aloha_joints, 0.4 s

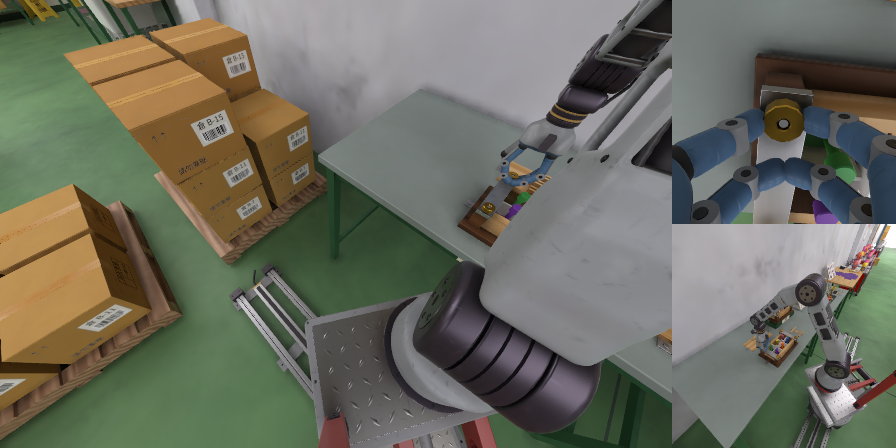R joints 49 28 109 0 50 89, 613 -367 98, -8 9 -99, -75 -67 0, 20, tips 18 -18 146, 18 18 146, -18 6 142, -18 -5 142. Torso joints 381. Base. Camera 292 175 519, 54 -12 -83, -21 -98 0
[0.852, 0.488, 1.909, -0.001, 0.868, 1.562, 0.16, 0.018, -0.018, 0.146, 0.018, 0.018, 0.146, -0.018, 0.006, 0.142, -0.018, -0.005, 0.142, 0.381, 0.000, 0.000, 0.000]

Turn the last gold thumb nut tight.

[0.875, 0.479, 1.926, 0.136, 0.817, 2.392, 0.04, 0.018, 0.000, 0.139, 0.018, -0.007, 0.135, -0.018, -0.006, 0.137, -0.018, 0.006, 0.136, 0.381, 0.000, 0.000, 0.000]
